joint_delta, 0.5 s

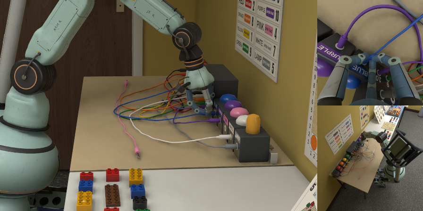R joints 40 15 98 21 42 -134, 455 -329 781, 26 -10 -96, 15 99 -6, 6, tips 0 -12 146, 7 9 144, -3 9 142. Torso joints 26. Base. Camera -372 -1710 1292, 41 86 -29, 90 -43 1

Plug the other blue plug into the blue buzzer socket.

R504486531534464468517t500489500i513504503m485505504 B500500500
